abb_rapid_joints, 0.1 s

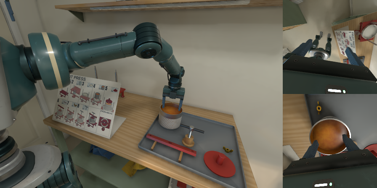R joints 67 134 -114 75 -60 57 -18, -77 -714 125, 0 0 -100, -81 -59 0, 80. L joints 150 -15 -131 44 -14 105 -134, 411 -66 553, 0 0 -100, 0 -100 0, 110. Torso joints 491. Base. Camera -474 -198 522, 71 -53 -45, -59 -81 2
T_ROB_R: MoveAbsJ [67.2,134.2,-114.5,75.1,-59.7,57.0,-18.0], vmax, fine, tool0;
T_ROB_R: g_MoveTo 79.5;
T_ROB_L: MoveAbsJ [150.0,-14.6,-130.5,44.4,-14.3,104.7,-134.0], vmax, fine, tool0;
T_ROB_L: g_MoveTo 110.0;
Set_torso [491.4];
Set_base [0.0,0.0,0.0];

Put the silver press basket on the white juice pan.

T_ROB_R: MoveAbsJ [68.8,133.1,-116.8,74.3,-59.8,55.5,-18.1], vmax, fine, tool0;
Set_base [-0.2,-0.1,0.0];
